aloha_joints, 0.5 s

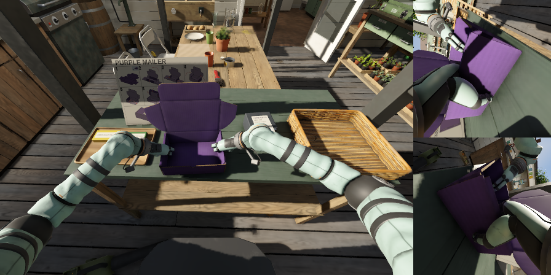R joints 45 41 -50 96 81 -52 -37, 505 -63 31, 41 8 -91, -2 100 8, 13, tips 12 30 102, 17 55 104, 3 56 104. L joints 26 41 -26 100 84 -65 -45, 494 169 17, 41 -2 -91, -9 99 -6, 4, tips 13 -30 104, 17 -46 104, 4 -47 103. Torso joints 257. Base. Head 0 45. Camera 129 0 578, 63 0 -78, 0 -100 0
[0.456, 0.709, -0.457, 1.744, 1.466, -1.142, -0.792, 0.05, 0.013, -0.030, 0.104, 0.017, -0.046, 0.104, 0.004, -0.047, 0.103, 0.789, 0.707, -0.875, 1.676, 1.414, -0.901, -0.642, 0.16, 0.012, 0.030, 0.102, 0.017, 0.055, 0.104, 0.003, 0.056, 0.104, 0.257, 0.000, 0.000, 0.000, -0.001, 0.780]

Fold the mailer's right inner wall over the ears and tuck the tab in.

[0.452, 0.704, -0.454, 1.734, 1.474, -1.131, -0.816, 0.00, 0.017, -0.054, 0.094, 0.017, -0.036, 0.100, 0.004, -0.039, 0.099, 0.745, 0.692, -0.854, 1.642, 1.453, -0.823, -0.744, 0.00, 0.016, 0.043, 0.099, 0.017, 0.046, 0.102, 0.003, 0.051, 0.103, 0.257, 0.000, 0.000, 0.000, 0.001, 0.779]
